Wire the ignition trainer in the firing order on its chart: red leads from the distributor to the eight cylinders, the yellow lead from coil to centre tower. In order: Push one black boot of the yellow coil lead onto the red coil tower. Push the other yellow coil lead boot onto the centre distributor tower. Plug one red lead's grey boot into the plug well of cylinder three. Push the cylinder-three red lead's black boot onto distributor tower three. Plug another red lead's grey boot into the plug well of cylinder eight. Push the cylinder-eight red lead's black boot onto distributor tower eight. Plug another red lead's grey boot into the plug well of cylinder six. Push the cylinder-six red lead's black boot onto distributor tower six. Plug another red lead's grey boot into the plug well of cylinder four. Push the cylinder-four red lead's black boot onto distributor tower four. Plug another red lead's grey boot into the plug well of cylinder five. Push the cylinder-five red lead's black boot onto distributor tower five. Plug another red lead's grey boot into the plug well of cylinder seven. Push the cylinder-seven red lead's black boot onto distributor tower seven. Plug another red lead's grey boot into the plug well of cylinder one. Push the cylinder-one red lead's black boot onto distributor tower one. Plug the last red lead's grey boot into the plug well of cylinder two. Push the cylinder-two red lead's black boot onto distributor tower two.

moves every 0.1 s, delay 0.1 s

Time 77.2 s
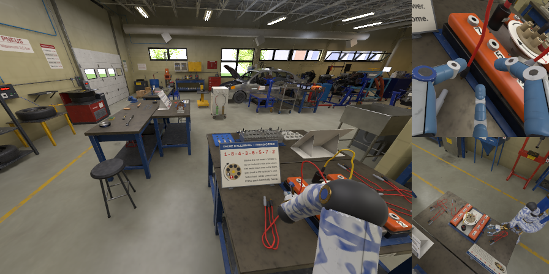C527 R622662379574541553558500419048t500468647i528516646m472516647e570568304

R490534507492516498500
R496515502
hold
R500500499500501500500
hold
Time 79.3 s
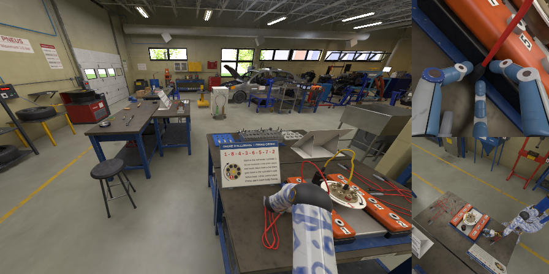C527 R631678387581543539546492412024t500482647i518510647m482511647e571585316

Rt500509495i490494494m511493494
Rt500518488i480488485m520486485
Rt500524484i476484480m525483480
Rt500524485i479484483m520484483
Rt500525485i482483486m515483487
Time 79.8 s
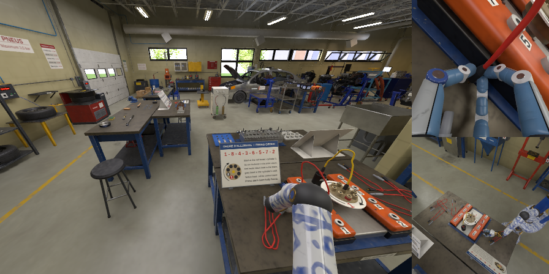C527 R631678387581543539546492412009t500485645i508508643m494508642e571585316

R500500500t500523487i480485485m517485486
hold
hold
hold
R500501500t500524486i480485483m517485484
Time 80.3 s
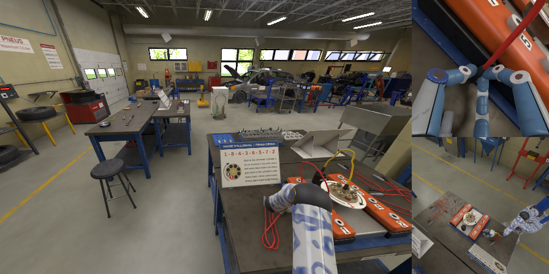C527 R631678387581543539546492412006t500486645i507507643m496507642e571585316

hold
hold
hold
R495489497499500500500
R491475494497500501500
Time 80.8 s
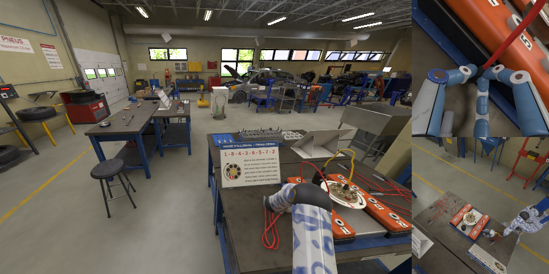C527 R630677386581544538546491412006t500486645i507507642m496508642e571583316

R494461494495501502500
R503455495493502503500
R515454499493503505500
R526455502495503506500
R534459504497503506500
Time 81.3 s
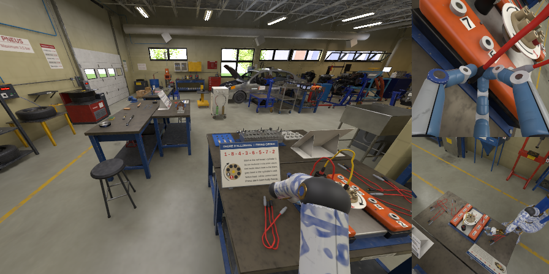C527 R634655385579552531544486411006t500486645i507507642m496508642e570569306

R539463506500502506500
R542467507502501504500
R545470507504501502500
R546473509505502500500
R547475510506503497500
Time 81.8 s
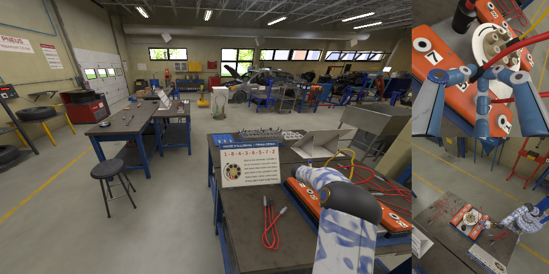C527 R654639388577557530542491410006t500486645i507507642m496508642e577569301

R548481510507504495500
R547486510508504494500
R543497511507504494500
R536507510505502495500
R524515508503501496500
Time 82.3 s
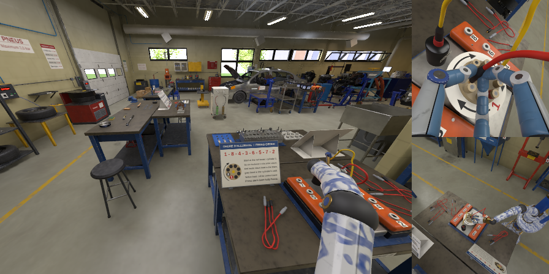C527 R679633394583547530535499406006t500486645i507507642m496508642e588584306

R513517504
R504512503
hold
hold
hold
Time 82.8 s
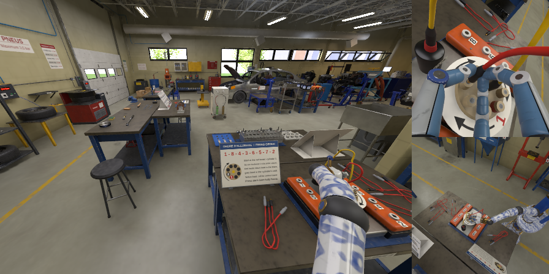C527 R683638395584545531535499406007t500485646i507508642m496508642e589590309

hold
R500502500499500494500
R500504500499500488500
R499504501499500491500
R499501501500500496500
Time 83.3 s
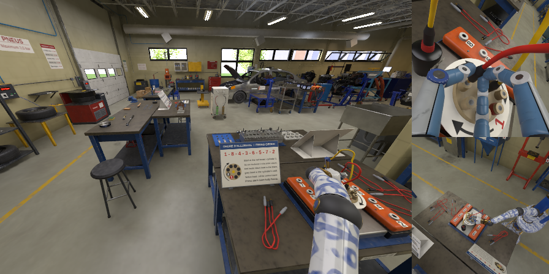C527 R683639395588536530534495406008t500484647i507509642m495508642e587590311

hold
R500500500
hold
hold
R500501499499500501500t500527483i481483484m517484485
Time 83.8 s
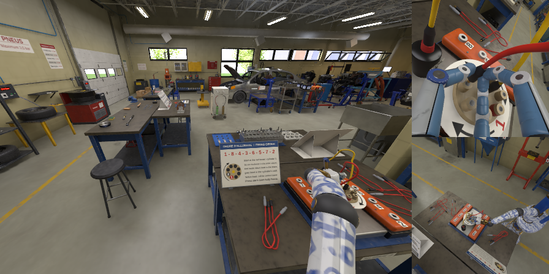C527 R683639395589535530534495406008t500484647i507509642m495508642e586590311

R499504499499500502500
R500506499499500502500
R500507500
hold
R500503500
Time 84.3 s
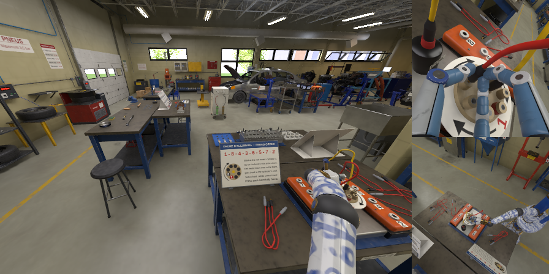C527 R683641395588537530534494406009t500484647i507509643m496508642e587591311

R500502500
hold
Ri481482483
R500504499499500502500
R500507497498500505500
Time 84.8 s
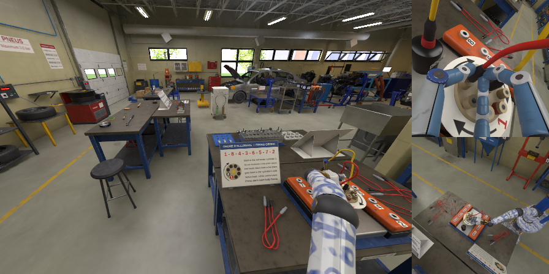C527 R683641395588538530534494406009t500484647i507509643m496508642e587591311

R500511497
R500513497499500503500
R500513498
Rt500528483i482481484m517485484
hold
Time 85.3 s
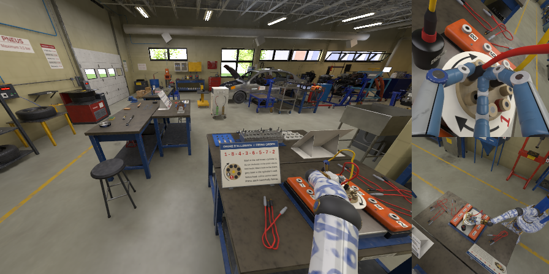C527 R683644394586541530535495406009t500483647i507508643m496508642e588592311

R501508498
Rt500526485i482486486m516487486
R501507498t500512495i492492495m507493495
R501506499t500499500i499500500m499500500
R501504499i501500500
R501503500t500499499i501501500m498501500
R500501500t500499499i501501499m498502500
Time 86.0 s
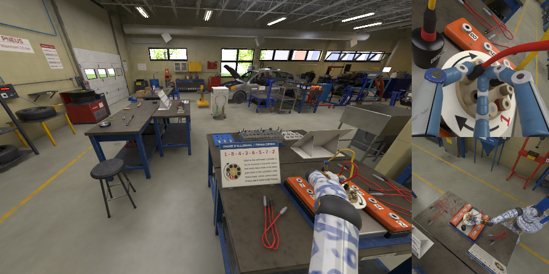C527 R682644394586542529535495406013t500480648i510509643m496508642e588592311

R500499500t500497500i502501500m496503501
R499498500t500497500i502501500m494503501
R498496500i501500500m494503501
R494494499501500499500m494502501
R490492497i501500500m496501501
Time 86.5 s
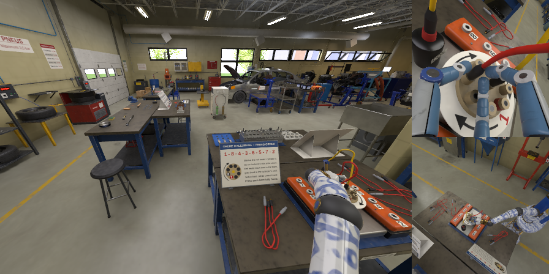C527 R681643394586542529535495406020t500476647i511510643m490511642e587590310

R484487494t500501500i504500502m495500503
R479481493t500501499i506501503m494500503
R476477492500500500500i506501503m494500503
R476476491
R477477491i503500501m497500501
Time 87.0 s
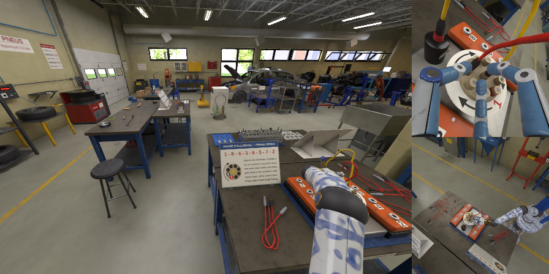C527 R671633390586541530535495407027t500477646i517511646m483511646e580576306

R477477492
R483483494
hold
hold
hold
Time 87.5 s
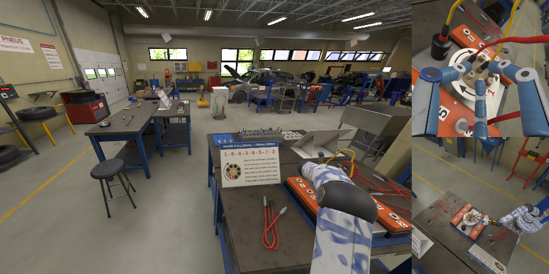C527 R664626388586541530535495406028t500477646i519511646m481511646e576569302

R485495510500497498500t500499500i502501500m498501500
R471488519499493497500t500496500i505503500m496502500
R469472514498486494500
R475456503497478492500i503502500
R477447492496473491500
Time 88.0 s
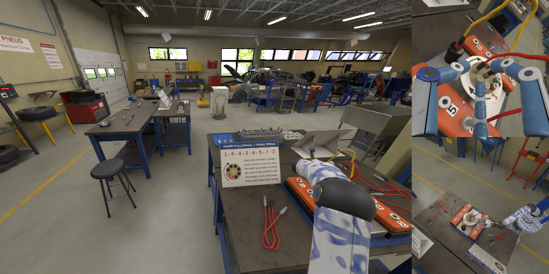C527 R652616393582535545552489415037t500474646i523513646m478513646e570562297

R475446489494472492500
R471449488492472493500
R470452488491472493500
R472461489491476494500
R476471492491481495500
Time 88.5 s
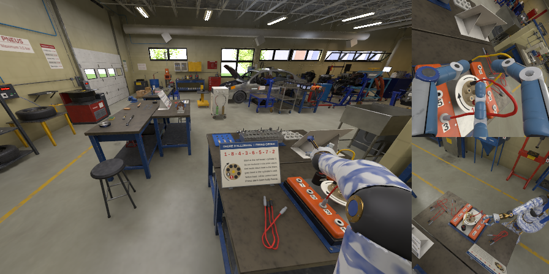C527 R637591389557534575582470451038t500473646i523514647m477513646e561546276

R477475494491484495500
R473474492489483494500
R465474489485481493500
R459477486480480492500
R456483486477481491500
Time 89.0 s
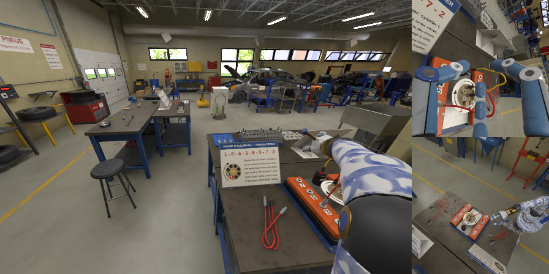C527 R619578384536547581587452489038t500473646i523514647m477513646e549542268

R464489488479486492500
R481495494488493495500
hold
hold
hold
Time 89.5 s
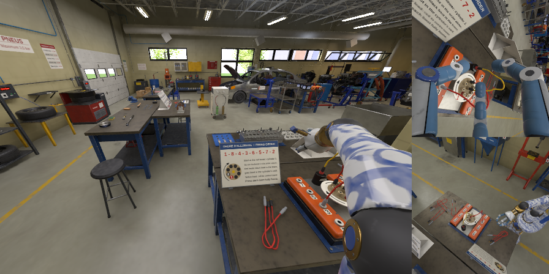C527 R610576381531559575583445509038t500473646i523514647m477513646e547541265

B500499500
B501496500
B503491500
B504486500
B505481500
B507476500
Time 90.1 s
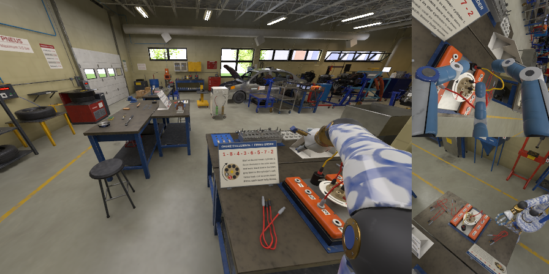C527 R610576381531559575583445509038t500473646i523514647m477513646e548541265

B509471500
B510467500
B511462500
B512457501
B513453501
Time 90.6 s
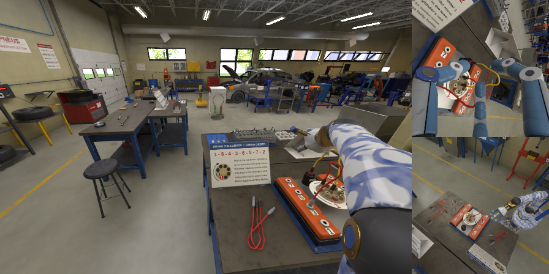C527 R610576381531559575583445509038t500473646i523514647m477513646e550541265

B514450500
B516446500
B517442500
B517439500
B518436500
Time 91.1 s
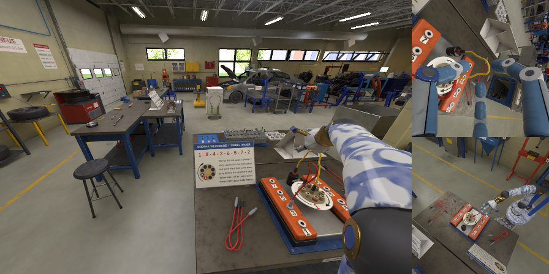C527 R610576381530559575583445509038t500473646i523514647m477513646e551541265

B519433501
R501500500 B520431501
B520430500
B521428500
B521426500
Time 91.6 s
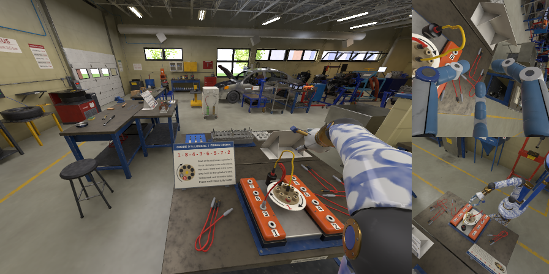C527 R610576381531559575583445509038t500473646i523514647m477513646e551541265

B522426500
B522426500
B521426501
B521425501
B521426500
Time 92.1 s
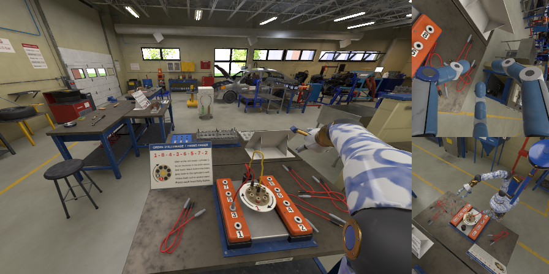C527 R610576381530559575583445509038t500473646i523514647m477513646e551541265

B521427500
B521428500
B520429500
B519432500
B519435501
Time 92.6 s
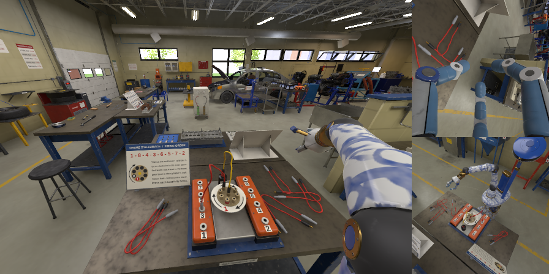C527 R610576380530559575583445509038t500473646i523514647m477513646e550541265

B519437501
B517440500
B516444500
B515447500
B514451500
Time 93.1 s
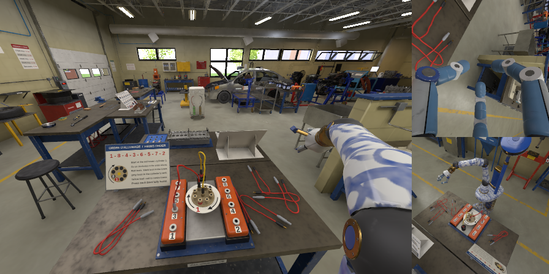C527 R610576381530559575583445509038t500473646i523514647m477513646e550541266

B513454500
B512459500
B511464500
B509469500
B508473501
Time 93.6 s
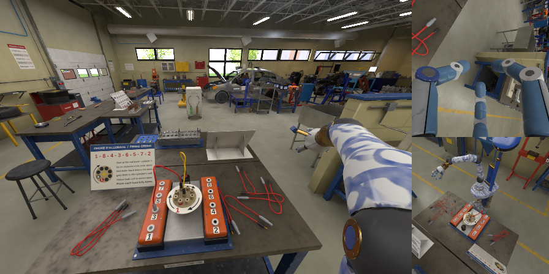C527 R610576381530559575583445509038t500473646i523514647m477513646e549541265

B506477500
B505482500
B503488500
B502493500
hold
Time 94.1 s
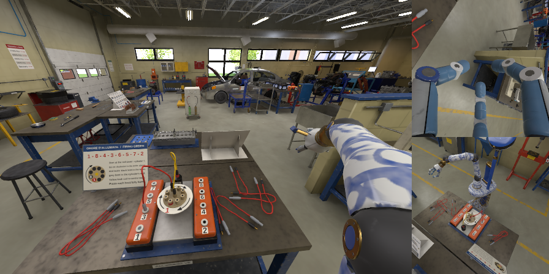C527 R610576380530559575583445509038t500473646i523514647m477513646e547541265

hold
hold
hold
hold
R477508494488494496500
